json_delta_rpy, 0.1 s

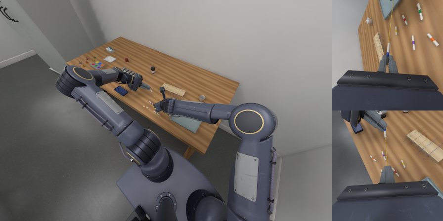R 328 384 112, 24 66 -72, 94 -34 0, 0. L 377 544 117, 61 -49 -62, -60 22 -77, 6. Camera 25 51 699, 41 37 -83, 67 -74 0

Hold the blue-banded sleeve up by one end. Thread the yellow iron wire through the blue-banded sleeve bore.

{"right": {"position": {"x": 2.9, "y": 7.8, "z": -0.3}}, "left": {"grip": 0.05}}
